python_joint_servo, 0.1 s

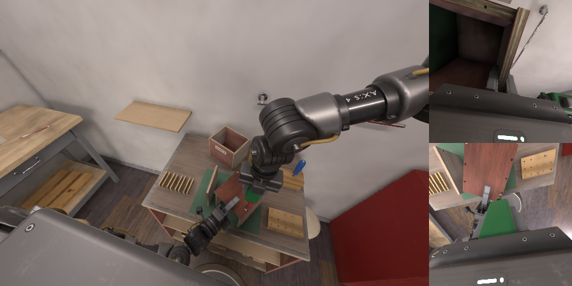R joints 109 1 -109 120 -64 7 26, 384 -23 330, 1 2 -100, 2 -100 -2, 42. L joints 6 23 -79 100 49 0 -75, 416 24 161, 87 -49 0, 0 0 100, 11. Torso joints 908. Base. Camera 123 25 805, 66 21 -72, 30 -95 0
right.servo_j([1.906, 0.023, -1.901, 2.087, -1.117, 0.127, 0.454])
right.gripper.move(0.042)
left.servo_j([0.107, 0.396, -1.376, 1.737, 0.859, -0.004, -1.301])
left.gripper.move(0.011)
torso.move(0.908)
base.move(0.000, 0.000, 0.000)

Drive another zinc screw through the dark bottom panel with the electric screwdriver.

right.servo_j([1.899, 0.017, -1.912, 2.080, -1.122, 0.121, 0.450])
right.gripper.move(0.032)
left.servo_j([0.107, 0.394, -1.375, 1.732, 0.861, 0.003, -1.299])
left.gripper.move(0.000)
torso.move(0.907)
